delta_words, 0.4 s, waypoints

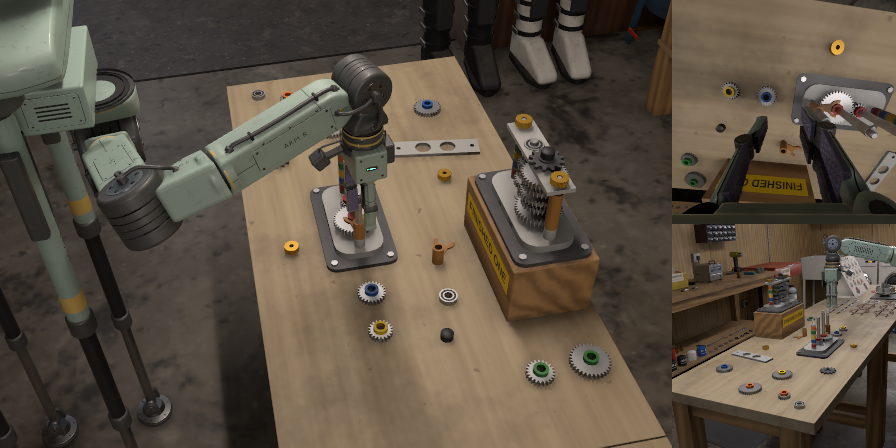R 10 890 1002, 0 100 0, -29 0 96, 42. Base. Camera 1054, -3 68 74, 100 4 0

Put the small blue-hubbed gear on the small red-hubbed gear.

R right 6 down 47 near 31 ccw 25 B500500500
